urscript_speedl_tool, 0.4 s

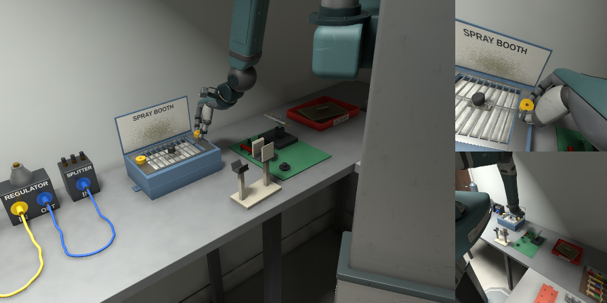R -116 488 988, -37 92 -15, -38 0 93, 12, tips 16 29 125, 15 67 125, 7 44 63. Camera 590, -3 49 87, 100 7 0

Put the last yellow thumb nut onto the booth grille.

speedl(in_tool([-0.008, -0.002, 0.019, -0.01, 0.01, 0.00]), a=5)
rq_move(255)
set_thumb([-0.002, -0.016, 0.005])
set_index([-0.001, 0.017, 0.005])
set_middle([0.000, 0.000, 0.000])
